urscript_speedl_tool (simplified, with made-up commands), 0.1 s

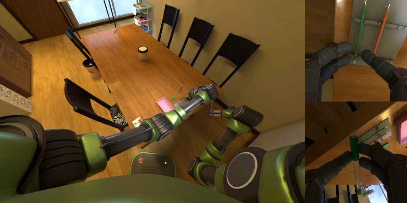R 395 608 302, -35 81 47, -94 -32 -15, 5, tips 0 -12 145, 12 10 147, -12 9 146. L 293 675 410, 7 100 0, -59 4 80, 14, tips 0 16 146, 12 -15 147, -12 -16 146. Base. Camera 741, 0 84 54, 100 0 0

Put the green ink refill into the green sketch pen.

right: speedl(in_tool([0.000, 0.000, 0.000, 0.00, 0.00, 0.00]), a=5)
right: rq_move(255)
right: set_thumb([0.000, 0.000, 0.000])
right: set_index([0.000, 0.000, 0.000])
right: set_middle([0.000, 0.000, 0.000])
left: speedl(in_tool([0.006, 0.000, -0.001, -0.05, 0.04, 0.08]), a=5)
left: rq_move(226)
left: set_thumb([0.000, 0.000, 0.000])
left: set_index([0.000, 0.000, 0.000])
left: set_middle([0.000, 0.000, 0.000])
set_base([0.000, 0.000, 0.00])
